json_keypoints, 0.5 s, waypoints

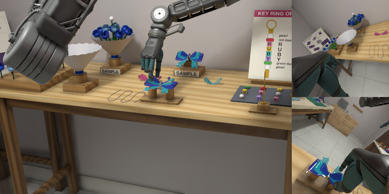R 377 -185 895, 1 2 -100, -28 96 2, 20, tips 15 23 124, 15 71 126, 7 43 74, -10 40 66. L 440 159 1065, 0 0 -100, -91 42 0, 96, tips 15 12 123, 21 -106 124, 4 -106 125, -13 -107 122. Base. Camera -611 885 1348, 65 -67 -34, -73 -68 -6
{"right": {"points": [375.5, -187.5, 1015.1, 382.5, -203.9, 894.8, 371.3, -165.8, 895.5], "thumb": [14.8, 22.6, 124.4], "index": [14.8, 71.2, 125.9], "middle": [6.6, 43.4, 73.6], "ring": [-9.9, 40.1, 65.7]}, "left": {"points": [440.3, 160.0, 1184.5, 387.7, 184.0, 1064.4, 492.8, 134.9, 1064.6], "thumb": [15.1, 12.0, 123.1], "index": [21.1, -105.7, 124.2], "middle": [4.0, -106.2, 125.3], "ring": [-12.5, -106.9, 121.6]}, "base": [0.0, 0.0, 0.000]}

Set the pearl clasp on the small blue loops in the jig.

{"right": {"points": [381.2, -244.8, 1033.2, 385.5, -264.9, 913.1, 378.4, -223.0, 913.4], "thumb": [14.8, 20.6, 124.4], "index": [14.8, 73.2, 124.9], "middle": [6.6, 43.6, 73.9], "ring": [-9.9, 40.2, 65.0]}, "left": {"points": [440.1, 159.9, 1184.8, 387.4, 183.8, 1064.7, 492.6, 134.8, 1064.9], "thumb": [15.0, 12.0, 123.1]}}
